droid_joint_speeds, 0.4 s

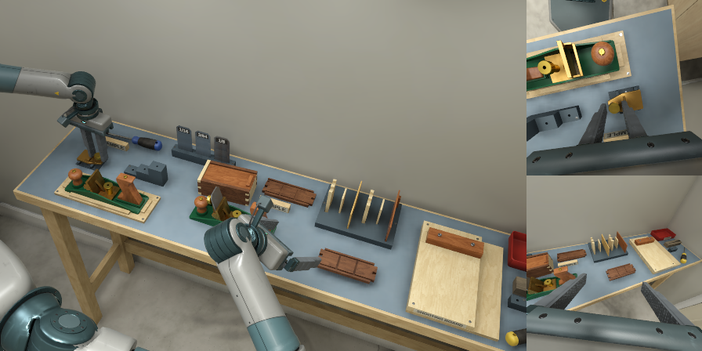R joints 57 67 -27 138 -123 103 61, 566 -414 236, 72 -15 -67, -21 -98 0, 128. L joints 102 51 -109 102 -84 80 -119, 605 329 42, 0 0 -100, -21 98 0, 35. Torso joints 674. Base. Camera -80 -747 1200, 58 38 -72, 59 -81 4

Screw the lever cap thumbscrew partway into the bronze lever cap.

[0.00, 0.00, 0.00, 0.00, 0.00, 0.00, 0.00, 0.00, 0.05, 0.00, -0.07, 0.01, 0.03, -0.05, 2.07, 0.72, 0.001, 0.000, 0.000, 0.000]
